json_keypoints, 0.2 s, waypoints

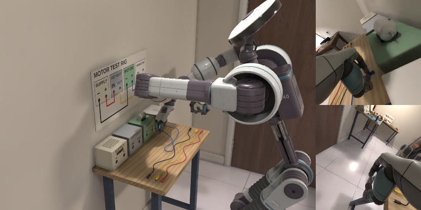R 487 -457 40, 0 0 -100, -100 0 0, 12, tips 24 35 133, 26 81 135, 9 54 93. L 606 -121 35, 0 0 -100, 8 -100 0, 0, tips 25 -45 133, 27 -70 135, 9 -56 79. Base. Camera -127 1365 931, 42 -82 -40, -89 -45 0
{"right": {"points": [486.4, -456.4, 160.0, 502.5, -456.8, 40.0, 470.9, -456.7, 40.0], "thumb": [23.9, 35.4, 133.0], "index": [25.9, 80.6, 134.8], "middle": [8.6, 54.4, 92.8]}, "left": {"points": [605.8, -120.8, 154.9, 606.6, -130.9, 34.9, 604.9, -111.0, 34.9], "thumb": [24.7, -45.2, 132.5], "index": [27.2, -70.3, 134.6], "middle": [8.6, -56.0, 78.9]}, "base": [0.0, 0.0, 0.000]}

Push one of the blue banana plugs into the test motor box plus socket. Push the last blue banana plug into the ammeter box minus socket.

{"right": {"points": [486.4, -456.3, 160.0, 502.4, -456.7, 40.0, 470.9, -456.6, 40.0], "thumb": [23.7, 34.9, 133.0], "index": [26.2, 80.8, 134.6], "middle": [8.6, 54.4, 93.0]}, "left": {"points": [614.9, -119.8, 154.9, 615.7, -129.9, 34.9, 614.0, -110.0, 34.9], "thumb": [25.8, -52.3, 129.3], "index": [28.4, -63.5, 131.0], "middle": [8.7, -56.1, 78.9]}, "base": [0.1, 0.0, 0.000]}
